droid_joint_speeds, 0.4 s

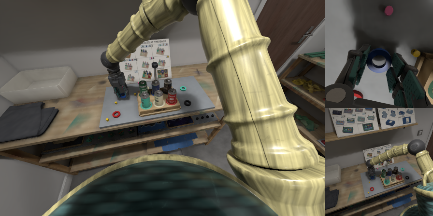R joints 128 -9 47 89 -39 -53 61, 683 243 886, 1 0 -100, 5 -100 0, 44. Torso joints 535. Camera 128 -3 1379, 65 -2 -76, -4 -100 0

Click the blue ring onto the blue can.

[0.21, 0.20, 0.12, 0.02, 0.08, -0.26, -0.13, 0.71, -0.004]
